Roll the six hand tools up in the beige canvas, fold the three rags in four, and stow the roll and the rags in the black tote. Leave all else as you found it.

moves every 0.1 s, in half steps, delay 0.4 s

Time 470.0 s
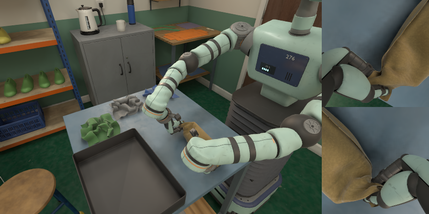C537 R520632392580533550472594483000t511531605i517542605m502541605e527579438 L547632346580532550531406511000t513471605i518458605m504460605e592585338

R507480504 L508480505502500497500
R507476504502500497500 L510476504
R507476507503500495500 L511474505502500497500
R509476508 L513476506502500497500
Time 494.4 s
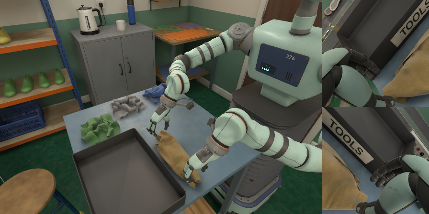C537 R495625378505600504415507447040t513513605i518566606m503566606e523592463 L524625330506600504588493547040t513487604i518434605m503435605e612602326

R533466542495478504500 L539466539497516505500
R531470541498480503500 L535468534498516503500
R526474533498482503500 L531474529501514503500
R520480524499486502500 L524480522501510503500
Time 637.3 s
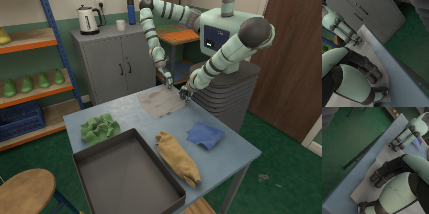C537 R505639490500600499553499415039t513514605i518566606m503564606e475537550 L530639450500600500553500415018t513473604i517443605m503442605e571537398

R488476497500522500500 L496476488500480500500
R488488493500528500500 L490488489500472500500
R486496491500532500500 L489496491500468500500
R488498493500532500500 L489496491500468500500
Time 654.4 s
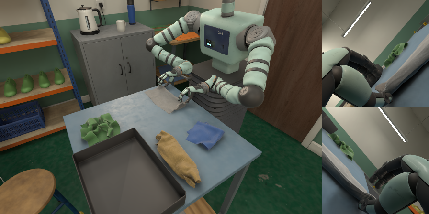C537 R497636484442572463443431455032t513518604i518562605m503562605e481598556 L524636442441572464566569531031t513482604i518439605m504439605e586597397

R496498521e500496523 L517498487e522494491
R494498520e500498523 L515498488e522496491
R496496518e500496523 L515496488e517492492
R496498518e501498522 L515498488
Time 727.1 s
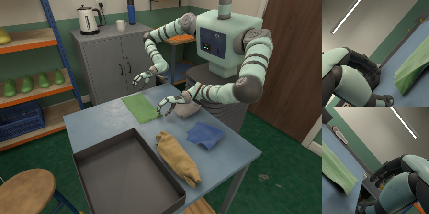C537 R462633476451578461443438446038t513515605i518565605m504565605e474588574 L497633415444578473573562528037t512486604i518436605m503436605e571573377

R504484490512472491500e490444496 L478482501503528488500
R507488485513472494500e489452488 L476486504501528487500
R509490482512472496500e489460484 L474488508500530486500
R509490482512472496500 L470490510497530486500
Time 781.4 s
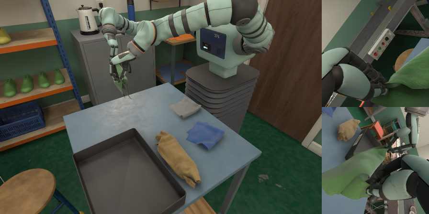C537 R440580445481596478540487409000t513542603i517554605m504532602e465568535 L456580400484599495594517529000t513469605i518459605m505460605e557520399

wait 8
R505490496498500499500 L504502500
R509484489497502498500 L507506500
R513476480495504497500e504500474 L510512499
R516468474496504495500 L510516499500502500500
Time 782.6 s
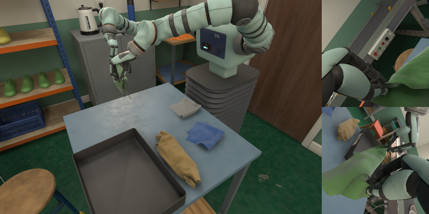C537 R440579445481596478539487409000t513542603i517554605m504532602e465568535 L456579400484599495594517529000t513469605i518459605m505460605e557520398

R519464469494506494500 L511520497
R519460465493506493500 L514522497e496506500
R519458465493506493500 L514522497
R520460468491506495500 L513522498
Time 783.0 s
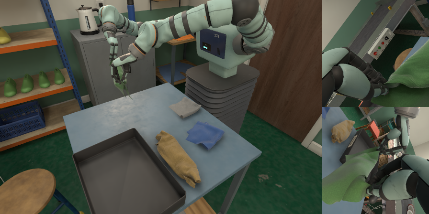C537 R442576442483596476537484409000t513542603i517554605m504532602e465568533 L457582400484598495594517529000t513469605i518459605m505460605e557520398

R520458468491508495500 L513522498
R521458466493508493500 L513522498
R519464469493506493500 L511520497
R517468473493504496500 L511516497
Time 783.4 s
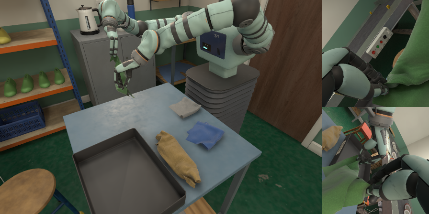C537 R446568434487595472532477408000t513542603i517554605m504532602e467565526 L459587399484599495594517528000t513469605i518459605m505460605e557521397

R512474481495504497500 L508512498
R509482489497502498500 L507508500
R505490496
hold
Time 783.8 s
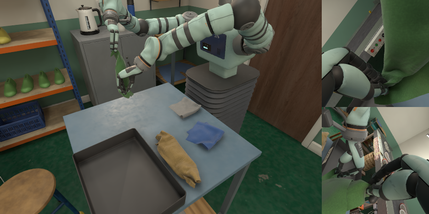C537 R449560426490594468526471408000t513542603i517554605m504532602e468562521 L461593398484599495594517528000t513469605i518459605m505460605e558523396

hold
hold
hold
hold
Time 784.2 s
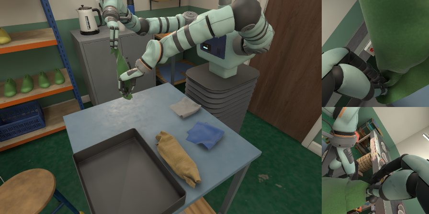C537 R451557424491594466525469408000t513542603i517554605m504532602e469560518 L462594398484599495594517528000t513469605i518459605m505460605e558524395

hold
hold
hold
hold
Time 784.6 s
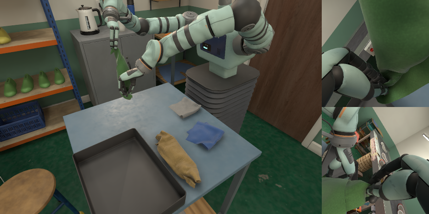C537 R450557424491594466525469408000t513542603i517554605m504532602e469560518 L462594398484599495594517528000t513469605i518459605m505460605e558524395

hold
hold
hold
hold
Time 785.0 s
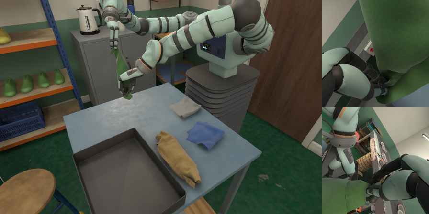C537 R450557424491594466525469408000t513542603i517554605m504532602e469560518 L462594398484599495594517528000t513469605i518459605m505460605e558524395

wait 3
Lt503470485i498517491m500507495
L502494501t501487494i499502498m499494499
Lt500511500i500480502m499479501
L503494502t500521500i500475500m499478501
L503494502t500524500i500477499m498483500
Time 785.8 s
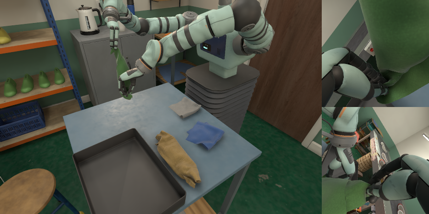C537 R450557424491594466525469408000t513542603i517554605m504532602e469560518 L462594398484599495594517528000t513469605i518459605m505460605e558524395

L503494502t500514500m499489500
L503494502i500496500m499494500
L502494504t500501500i500499500
hold
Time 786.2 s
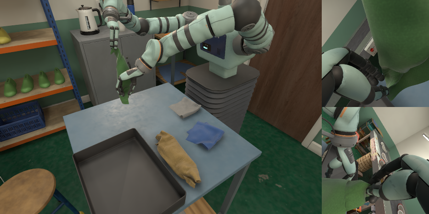C537 R450557424491594466525469408000t513542603i517554605m504532602e469560518 L462594398484599495594517528020t513476605i518443607m505443606e558523395

L502496501
hold
hold
hold
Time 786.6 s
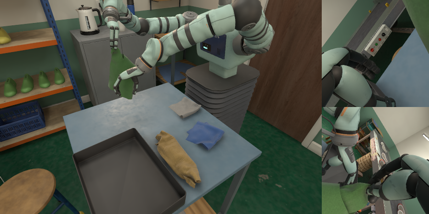C537 R450557424491594466525469408000t513542603i517554605m504532602e469560518 L462593398484599495594517528045t513490605i518432605m503432606e558523395

hold
R503494499498504496500 L509494496
R502492497498508492500 L517492492
R503490495497510486500 L526488485
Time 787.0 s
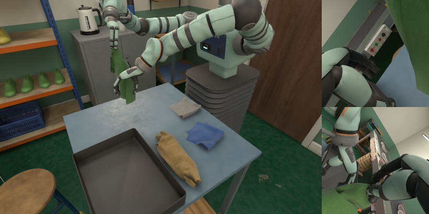C537 R450557424491594466525469408000t513542603i517554605m504532602e469560518 L462593398484599495594517528045t513490605i518432605m503432606e558523395

R503488492496512483500 L534486479
R504490490496514483500 L541488479501502503500e534490483
R505490489497516486500 L547494482500504504500e539494479
R503490488496516491500 L550504488500508504500
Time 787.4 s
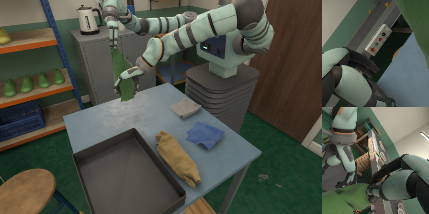C537 R450556423493594465521468408000t513542603i517554605m504532602e469560517 L463592397484599495594517528045t513490605i518432605m503432606e560522394

R503492488498516496500 L554512493499510506500
R505494489500516500500 L554516496499512506500
R506494487500514500500 L552518499499512506500
R505494489500514500500 L552520499499512509500
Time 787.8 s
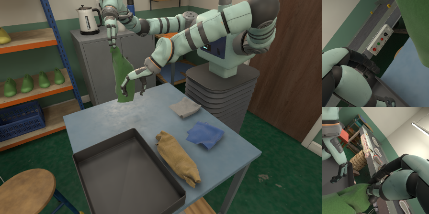C537 R451555421500593463507463407000t513542603i517554605m504532602e470560516 L472591392482598495594519527045t513490605i518432605m503432606e569520390

R504496490499514502500 L552518499499512509500
R505496489499514502500 L554518500500512507500
R505494489500514500500 L554518500500512507500
R504494490500512500500 L548516499499512506500
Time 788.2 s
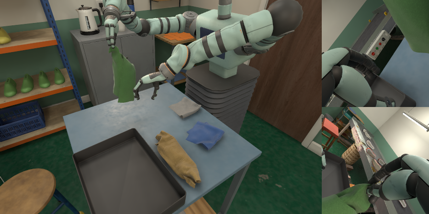C537 R451554417498593463495463407000t513542603i517554605m504532602e471560514 L483594391476597495595524518045t513490605i518432605m503432606e581525382

R503496492500510500500 L539514501499510506500
R502496497500508500500 L529510502500508504500
R503496499498506499500 L520504503501506503500
L510500504
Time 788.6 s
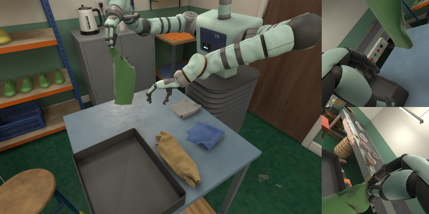C537 R452553414494593463485463408000t513542603i517554605m504532602e472559512 L494599390469595497595531510045t513490605i518432605m503432606e594532376

L503498502
hold
hold
hold
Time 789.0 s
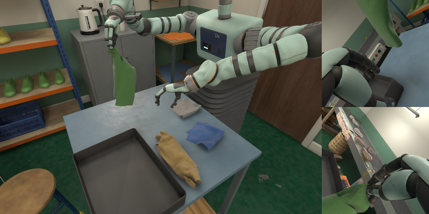C537 R452553412492593464479463410000t513542603i517554605m504532602e472559511 L501602390466594499594534503045t513490605i518432605m503432606e602536374

hold
R501496506 L500498504
hold
L500496504
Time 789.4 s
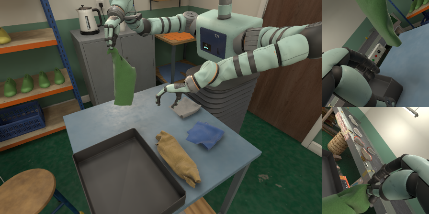C537 R452553412492593463479462410000t513542603i517554605m504532602e472559511 L501602390466594499594534503045t513490605i518432605m503432606e603536374

hold
hold
hold
hold
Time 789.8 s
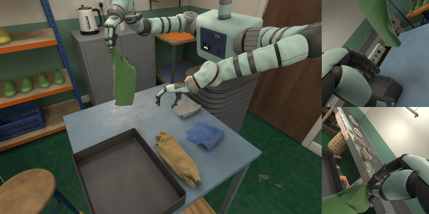C537 R452553412492593463479462410000t513542603i517554605m504532602e472559511 L501602390466594499594534503045t513490605i518432605m503432606e602537374

hold
hold
hold
hold
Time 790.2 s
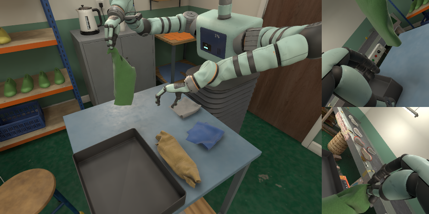C537 R452553412492593463479462410000t513542603i517554605m504532602e472559511 L501602390466594499594534503045t513490605i518432605m503432606e602536374

hold
hold
hold
hold
